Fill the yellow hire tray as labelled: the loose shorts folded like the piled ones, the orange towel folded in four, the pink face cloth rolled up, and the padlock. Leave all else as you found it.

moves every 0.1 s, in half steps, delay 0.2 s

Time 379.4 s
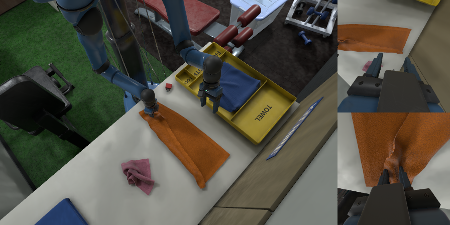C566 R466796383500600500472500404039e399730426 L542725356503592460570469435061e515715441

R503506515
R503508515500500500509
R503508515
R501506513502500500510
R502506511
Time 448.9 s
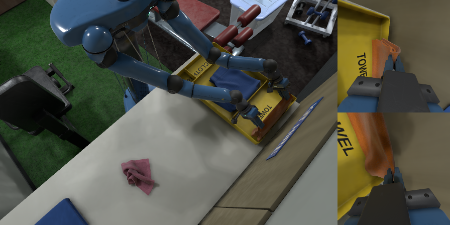C566 R616768349566557452536419454009e499732395 L659768391557567453545426450009e557751456

R475516525503502511500 L477516525503500503500
R478516522503502511500 L480516524503500505500
R481516520504502509500 L480518522505498505500
R481520520506502510500 L481520520505498505500
R479522520506500510500 L481520520505500505500
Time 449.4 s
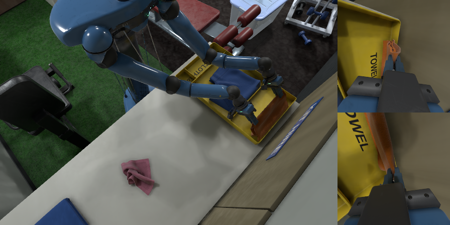C566 R611772355561564453542424451009e496739399 L653772397555570454547429448009e553757459

R481520518506500510500 L483520521505500505500
R481520518506500510500 L483520519507498506500
R484518517506500508500 L484520517507498506500
R484520517504500507500 L484520517505500505500
R484520515504500507500 L486520517505500505500
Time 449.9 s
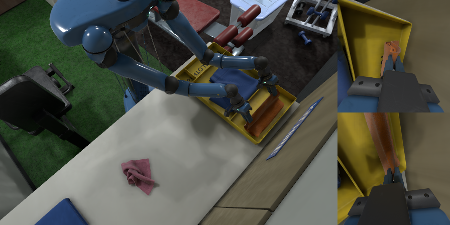C566 R606778361555571456548430447009e495743400 L648778402552575459551434445009e550761461

R484520515507500506500 L486518515
R487518513507500506500 L487518513505498503500
R487518513505500505500 L487518513505498505500
R487516511505500505500 L487516511503500505500
R487518511505500505500 L488518514503500503500
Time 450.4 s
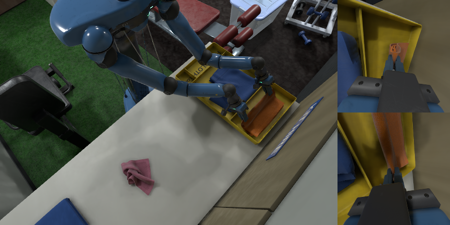C566 R602783365552575460551435444009e493746401 L644783407549578462553438442009e548764463

R487518511504500507500 L488518514505500503500
R489516512505500505500 L489516512
R489516510505500505500 L491516510503500503500
R490516508 L492516508503500505500
R493510504501500502500 L494510507
